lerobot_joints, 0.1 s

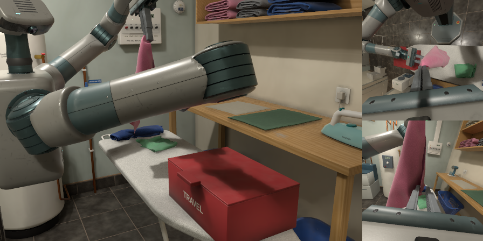R joints 114 43 -116 133 -53 -10 -28, 493 55 1154, 18 97 -17, 98 -18 0, 21. L joints 118 32 -62 90 -49 105 -88, 476 94 1361, -6 -43 -90, -21 89 -41, 2. Torso joints 665. Base. Camera 37 -1008 1369, 44 86 -25, 89 -46 -2
{"right_j1.pos": 114.3, "right_j2.pos": 43.1, "right_j3.pos": -116.4, "right_j4.pos": 132.7, "right_j5.pos": -53.4, "right_j6.pos": -9.7, "right_j7.pos": -28.5, "right_grip.pos": 16, "left_j1.pos": 117.6, "left_j2.pos": 31.9, "left_j3.pos": -61.6, "left_j4.pos": 90.3, "left_j5.pos": -49.3, "left_j6.pos": 104.8, "left_j7.pos": -88.4, "left_grip.pos": 1, "t1.pos": 664.8, "forward.pos": 0.0, "left.pos": 0.0, "turn_left.pos": 0.0}

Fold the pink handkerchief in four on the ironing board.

{"right_j1.pos": 114.3, "right_j2.pos": 43.0, "right_j3.pos": -116.4, "right_j4.pos": 132.7, "right_j5.pos": -53.4, "right_j6.pos": -9.7, "right_j7.pos": -28.5, "right_grip.pos": 16, "left_j1.pos": 117.6, "left_j2.pos": 31.9, "left_j3.pos": -61.6, "left_j4.pos": 90.3, "left_j5.pos": -49.3, "left_j6.pos": 104.8, "left_j7.pos": -88.5, "left_grip.pos": 0, "t1.pos": 664.8, "forward.pos": 0.0, "left.pos": 0.0, "turn_left.pos": 0.0}
